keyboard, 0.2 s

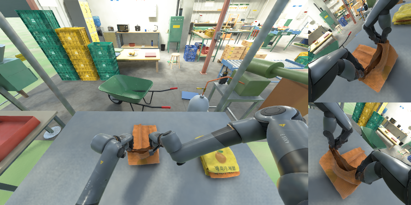R -7 612 285, -9 99 -10, -44 5 90, 0, tips 16 39 124, 24 52 125, 6 51 126, -13 47 121. L -142 612 275, 9 99 -10, -39 -6 -92, 0, tips 16 -38 124, 24 -50 125, 6 -50 126, -13 -48 121. Base. Head 0 42. Camera 761, 0 67 74, 100 0 0

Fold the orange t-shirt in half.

R> s1
